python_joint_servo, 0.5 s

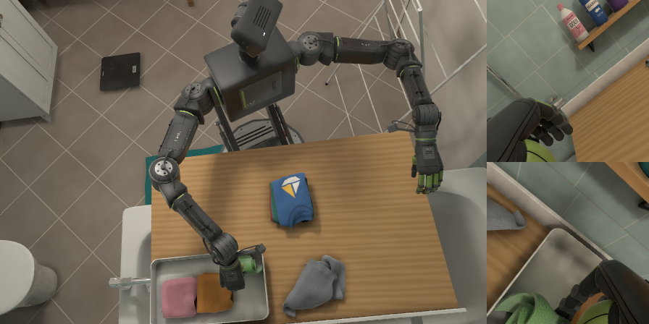R joints 105 41 -108 63 89 -71 42, 625 -338 957, -23 9 -97, 91 -33 -25, 3, tips 14 32 125, 22 49 125, 9 51 126, -12 47 121, -28 49 109. L joints 76 63 -63 90 83 -43 1, 619 315 1014, 36 -16 -92, -84 37 -39, 56, tips 15 -11 125, 21 -82 125, 4 -83 126, -12 -82 121, -27 -85 109. Torso joints 359. Base. Camera 805 -252 2248, -38 6 -92, 41 90 -11
right.servo_j([1.835, 0.723, -1.884, 1.094, 1.553, -1.232, 0.732])
right.gripper.move(0.003)
right.move_thumb(0.014, 0.032, 0.125)
right.move_index(0.022, 0.049, 0.125)
right.move_middle(0.009, 0.051, 0.126)
right.move_ring(-0.012, 0.047, 0.121)
right.move_little(-0.028, 0.049, 0.109)
left.servo_j([1.319, 1.106, -1.104, 1.565, 1.441, -0.757, 0.014])
left.gripper.move(0.056)
left.move_thumb(0.015, -0.011, 0.125)
left.move_index(0.021, -0.082, 0.125)
left.move_middle(0.004, -0.083, 0.126)
left.move_ring(-0.012, -0.082, 0.121)
left.move_little(-0.027, -0.085, 0.109)
torso.move(0.359)
base.move(0.000, 0.000, 0.000)

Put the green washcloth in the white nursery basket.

right.servo_j([1.770, 0.653, -1.862, 0.928, 1.569, -1.199, 0.645])
right.gripper.move(0.000)
right.move_thumb(0.021, 0.074, 0.104)
right.move_index(0.018, 0.027, 0.114)
right.move_middle(0.005, 0.039, 0.119)
right.move_ring(-0.012, 0.042, 0.119)
left.move_ring(-0.012, -0.083, 0.121)
